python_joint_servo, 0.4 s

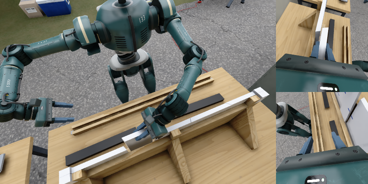R joints 65 93 -67 95 -41 87 -90, 357 -394 310, 0 74 -67, 100 0 0, 63. L joints 75 3 -71 59 -80 60 -46, 555 -149 274, 1 -75 -66, -100 0 -1, 19. Torso joints 441. Base. Camera 716 -162 803, -56 14 -82, 36 93 -8
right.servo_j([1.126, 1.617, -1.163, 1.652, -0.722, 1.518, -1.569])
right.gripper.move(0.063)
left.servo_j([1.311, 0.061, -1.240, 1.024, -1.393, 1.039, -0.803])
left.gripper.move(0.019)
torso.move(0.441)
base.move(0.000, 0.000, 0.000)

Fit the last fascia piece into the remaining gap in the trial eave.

left.servo_j([1.338, -0.022, -1.208, 0.817, -1.350, 1.091, -0.938])
left.gripper.move(0.000)
